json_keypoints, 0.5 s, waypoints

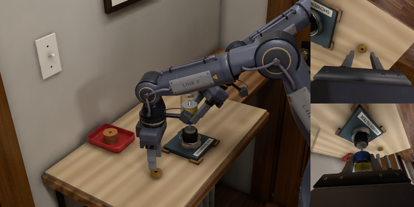R 509 103 987, 48 43 -76, -66 75 0, 45. L 545 274 931, 0 0 -100, -24 97 0, 48. Camera 92 1058 1627, 43 -76 -50, -88 -47 -5
{"right": {"points": [450.7, 52.1, 1078.6, 530.2, 78.7, 986.7, 487.3, 127.6, 986.8]}, "left": {"points": [544.9, 274.5, 1050.9, 537.2, 307.2, 930.8, 553.3, 241.4, 931.0]}}

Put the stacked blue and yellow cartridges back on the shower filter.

{"right": {"points": [451.1, 51.9, 1050.0, 535.9, 72.5, 958.2, 482.4, 133.4, 958.3]}, "left": {"points": [545.0, 274.5, 1050.8, 537.3, 307.2, 930.7, 553.4, 241.4, 930.9]}}
